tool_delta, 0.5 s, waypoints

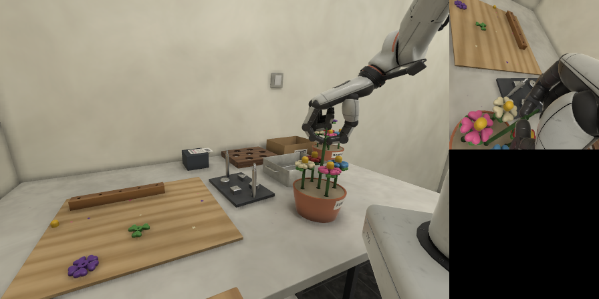R 279 150 569, -9 100 4, -96 -9 28, 0, tips 25 52 154, 27 77 157, 9 63 92, -15 60 82, -31 59 74. Base. Camera 365, 0 27 96, 100 1 0

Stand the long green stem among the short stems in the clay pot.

R500498523500500500501t501504498i501496498m500500500r500499501l501500501 B500500500
